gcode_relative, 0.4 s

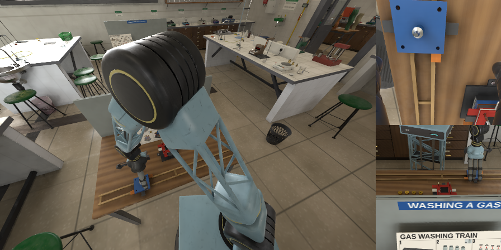R 351 461 890, 0 0 -100, 95 30 1, 152, tips 0 -92 176, 30 117 164, 0 90 178, -30 125 157. Camera 20 201 1643, 69 -2 -73, -3 -100 0

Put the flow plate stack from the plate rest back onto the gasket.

G91 G1 X-35.6 Y19.6 Z-15.8 A-0.2 B0.3 C0.4 S152.3
M100 (index) 0.0 2.7 -1.5
